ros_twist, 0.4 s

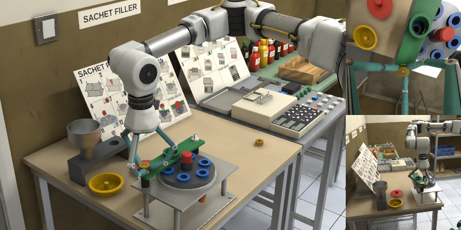R 501 -197 133, -1 0 -100, -76 65 1, 20, tips 0 -18 165, 15 7 166, -9 12 166. Base. Camera 262 724 776, 16 -88 -44, -98 -17 -1

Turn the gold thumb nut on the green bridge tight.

twist: {linear: {x: -0.003, y: 0.001, z: 0.002}, angular: {x: -0.01, y: 0.01, z: -0.23}}
gripper: {position: 0.005}
thumb: {thumb_x: 0.000, thumb_y: 0.000, thumb_z: 0.000}
index: {index_x: 0.000, index_y: 0.003, index_z: 0.000}
middle: {middle_x: 0.000, middle_y: -0.003, middle_z: 0.000}
cmd_vel: {linear: {x: 0.000, y: 0.000}, angular: {z: 0.000}}
